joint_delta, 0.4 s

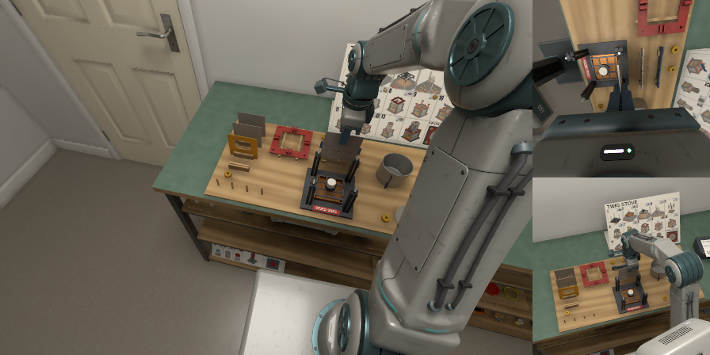R joints 3 19 12 108 -5 53 -76, 517 56 199, 0 0 -100, 100 -4 0, 2. Torso joints 528. Camera -5 164 710, 57 11 -81, 19 -98 0

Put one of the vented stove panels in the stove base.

R494546494532485423513501
